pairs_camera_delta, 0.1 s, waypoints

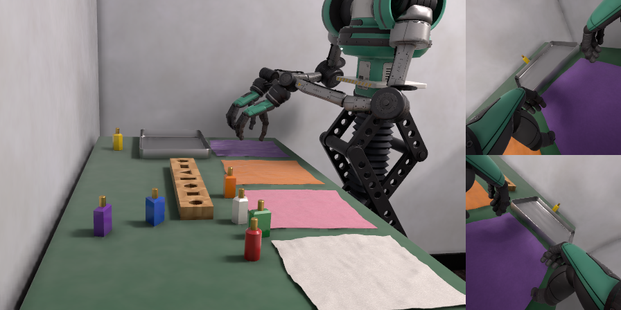R 37 -110 1706, -6 98 20, -93 2 -38, 53, tips 15 12 124, 21 80 125, 4 80 125, -12 81 122, -28 83 109. L 63 -63 1519, -9 96 26, 100 9 -1, 50, tips 15 -14 124, 21 -80 125, 4 -80 125, -12 -80 122, -27 -82 109. Base. Camera 370, 5 -97 -24

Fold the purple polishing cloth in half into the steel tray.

R: position x=-1 y=+19 z=+5 rotation rx=+0.1 ry=-1.6 rz=+0.2 grip=-9 thumb thumb_x=+0 thumb_y=+4 thumb_z=+0 index index_x=+0 index_y=-2 index_z=+0 middle middle_x=+0 middle_y=-1 middle_z=+0 ring ring_x=+0 ring_y=+1 ring_z=+0 little little_x=+0 little_y=-1 little_z=+0 | L: position x=-1 y=+19 z=+5 rotation rx=+0.2 ry=-1.5 rz=+0.3 grip=-1 thumb thumb_x=+0 thumb_y=+0 thumb_z=+0 index index_x=+0 index_y=+1 index_z=+0 middle middle_x=+0 middle_y=-1 middle_z=+0 ring ring_x=+0 ring_y=+0 ring_z=+0 | base forward=+0 left=-1 turn_left=+0.0
